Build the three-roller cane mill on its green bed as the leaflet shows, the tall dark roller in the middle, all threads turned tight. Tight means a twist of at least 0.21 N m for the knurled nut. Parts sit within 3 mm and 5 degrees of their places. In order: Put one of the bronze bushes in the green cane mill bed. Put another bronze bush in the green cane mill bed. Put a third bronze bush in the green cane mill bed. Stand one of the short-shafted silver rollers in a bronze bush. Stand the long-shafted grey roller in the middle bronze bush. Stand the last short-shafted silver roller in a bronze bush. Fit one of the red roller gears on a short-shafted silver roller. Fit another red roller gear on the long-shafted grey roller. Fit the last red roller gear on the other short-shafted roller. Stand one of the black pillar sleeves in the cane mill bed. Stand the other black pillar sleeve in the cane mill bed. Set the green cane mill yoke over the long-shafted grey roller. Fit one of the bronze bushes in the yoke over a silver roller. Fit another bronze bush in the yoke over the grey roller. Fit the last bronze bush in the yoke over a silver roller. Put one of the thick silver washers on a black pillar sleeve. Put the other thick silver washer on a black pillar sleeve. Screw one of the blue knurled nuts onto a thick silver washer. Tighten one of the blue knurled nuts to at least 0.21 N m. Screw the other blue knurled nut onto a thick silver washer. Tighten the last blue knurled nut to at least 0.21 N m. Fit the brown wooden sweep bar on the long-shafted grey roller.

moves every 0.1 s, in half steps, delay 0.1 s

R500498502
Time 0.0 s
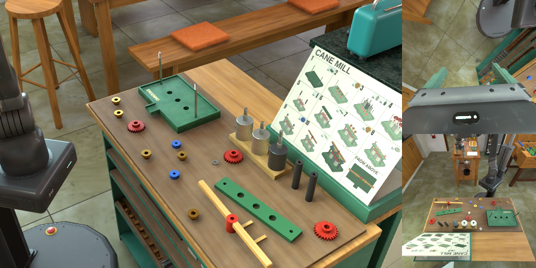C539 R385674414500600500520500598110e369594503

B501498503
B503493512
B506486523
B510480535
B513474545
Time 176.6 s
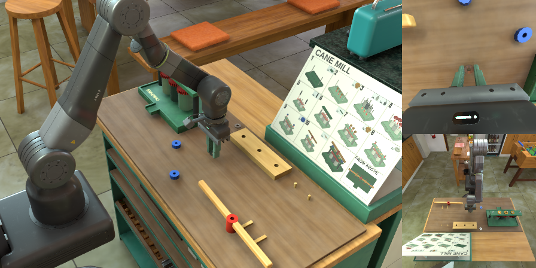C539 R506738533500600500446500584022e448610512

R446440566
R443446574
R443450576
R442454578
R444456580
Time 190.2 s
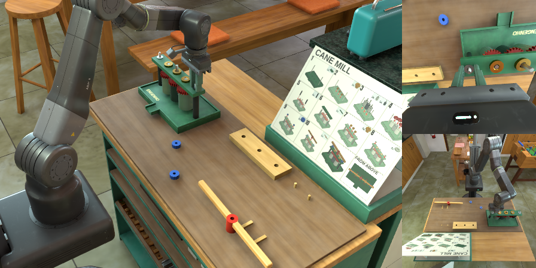C539 R494714582500600500446500584023e434611527

hold
R498500498500500500511
hold
hold
hold
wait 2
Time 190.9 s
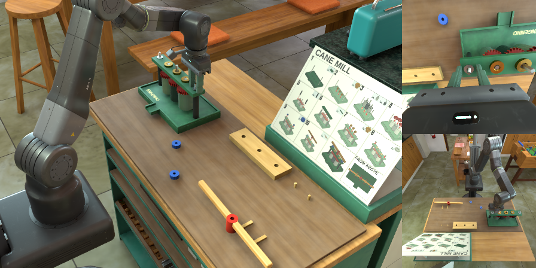C539 R494715582500600500446500584034e434611527

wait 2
R500480498500496500500
R499458494500490500514
R492440483500482498500
R484444466500474500500
R471480442500470500500
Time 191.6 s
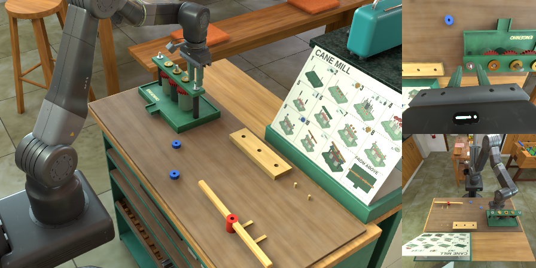C539 R492704578500600500435500576034e430606521

R463524423500468500500
R460552417500466500500
R461562421500466500500
R464570427500466500500
R468576434500466500500
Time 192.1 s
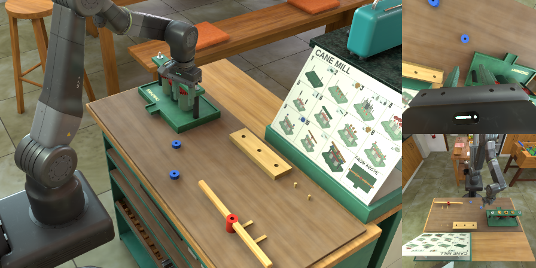C539 R483717558500600501415500553048e426601512

R472580444500468500500
R477580457500472500500
R485568472500476500500
R494552485500482500500
R497528494
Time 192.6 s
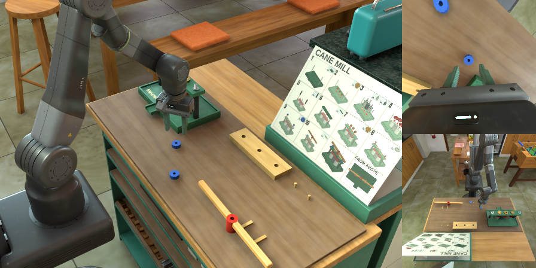C539 R478737549500600501405500530048e431605517

hold
hold
hold
R500526500
R500554500
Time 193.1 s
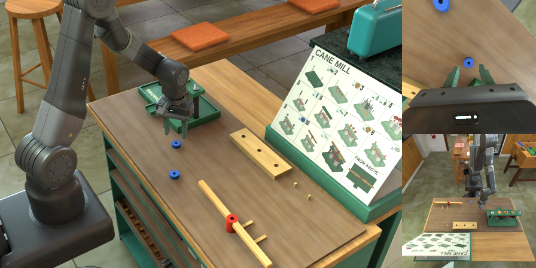C539 R478740549500600501405500530048e432606519

R500556498
R500538498
R498518498
R498506498
hold
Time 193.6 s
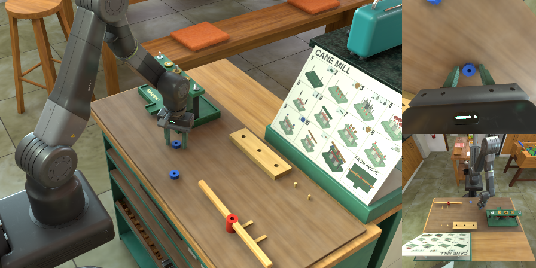C539 R478749549500600501405500530048e437611524

R498498498500500500460
R498498498500500500460
R498498500500500500460
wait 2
R500500498500500500472
hold
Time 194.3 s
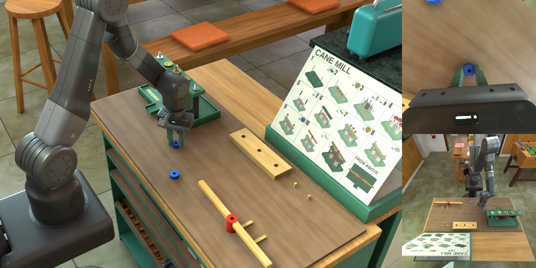C539 R478749549500600500405500530027e437611524

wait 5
R498480500500494500500
R496458503500490500500
R486438518500482500500
R476430533500472500500
R468428553500466500500
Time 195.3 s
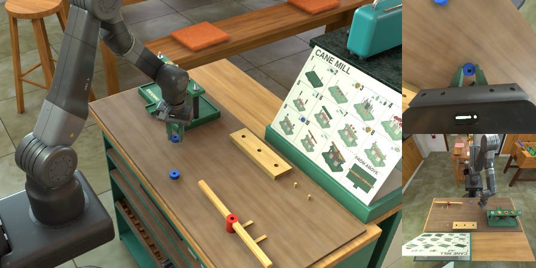C539 R475737553500600500401500517027e430605519

R462432564500466500500
R459438572500466500500
R461442578502464500500
R464448582502464500500
R468452583500464502500
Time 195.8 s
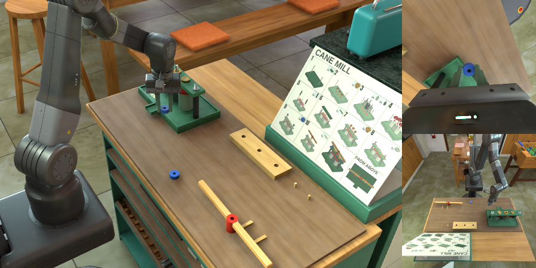C539 R465721573500600500401500484027e420602519

R472454585500464502500
R475456590500464500500
R477460592502464500500
R481462592502464500500
R487466595502464500500
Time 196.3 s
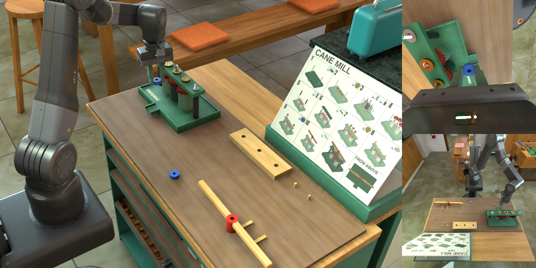C539 R459711595500600500411500455027e417606528

R493468596500464500500
R497472596500466500500
R501474597502466500500
R505482593502466500500
R508490584502470500500
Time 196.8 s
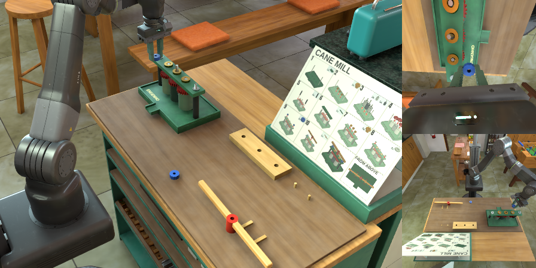C539 R458704622500600500430499428027e418618545

R507504563502476500500
R505514541502482500500
R504510519500490500500
R502502504
hold
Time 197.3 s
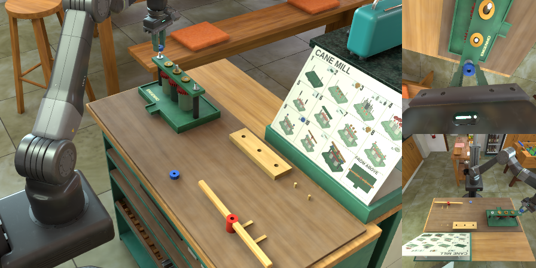C539 R460706635499600499444499417027e420627553

hold
hold
R498506498
R498512496
R500512496
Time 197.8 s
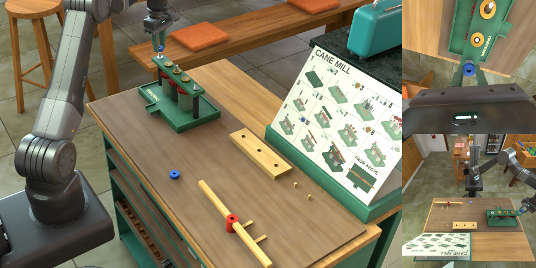C539 R460707634499600500443499418027e420627554

R500506496
R500506498
R498506498
R498504498
hold
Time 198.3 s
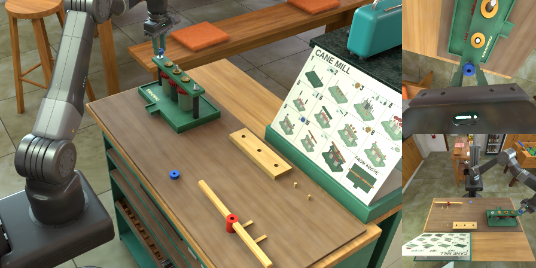C539 R460709634499600500443499418027e420627554

hold
R500506496
R500512496
R500512498
R498506498502506500500
R500502498502542498500
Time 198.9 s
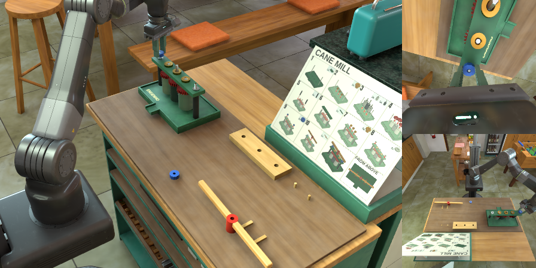C539 R460712634499600500443499418027e420628554

R500502498500580500500
R500502498500600500500
R500502498500604498500
R500502498500604500500
R500502498500604500500
